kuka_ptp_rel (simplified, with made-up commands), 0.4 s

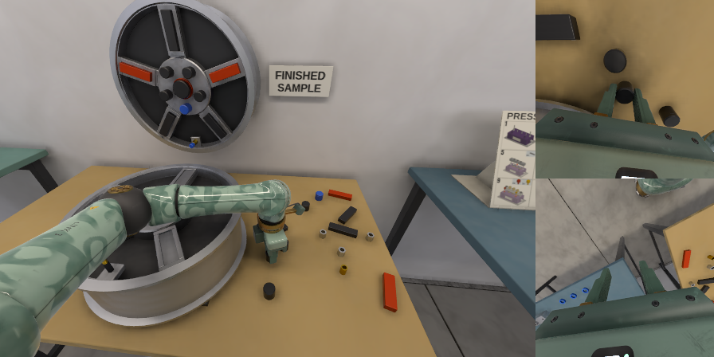R joints 115 84 -76 116 163 -147 94, 391 -421 282, 1 0 -100, 0 100 0, 50. L joints 82 33 -83 93 105 -104 -140, 531 155 23, 1 1 -100, -79 -61 -1, 29. Torso joints 234. Base. Head 21 34. Camera 194 32 526, 77 30 -56, 37 -93 0

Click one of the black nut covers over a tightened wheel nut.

L: PTP_REL {A1 2.57, A2 0.55, A3 0.05, A4 1.64, A5 3.32, A6 -2.27, A7 1.99}
L: GRIP(19.0)
